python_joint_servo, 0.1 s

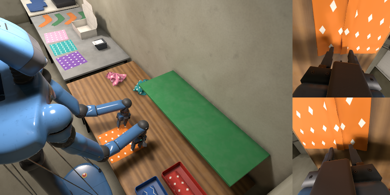R joints -10 18 77 3 -110 -80, 482 -137 38, -26 0 -97, 97 1 -26, 48. L joints -15 19 75 4 -108 -74, 482 94 37, -26 -1 -97, -97 0 26, 48. Torso joints 735. Base. Camera 118 -825 1348, 38 59 -72, 85 -52 2
right.servo_j([-0.172, 0.309, 1.347, 0.045, -1.913, -1.402])
right.gripper.move(0.048)
left.servo_j([-0.258, 0.333, 1.310, 0.075, -1.892, -1.294])
left.gripper.move(0.048)
torso.move(0.735)
base.move(0.000, 0.000, 0.000)

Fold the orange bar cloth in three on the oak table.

right.servo_j([-0.172, 0.310, 1.316, 0.045, -1.882, -1.403])
left.servo_j([-0.258, 0.338, 1.273, 0.074, -1.860, -1.298])
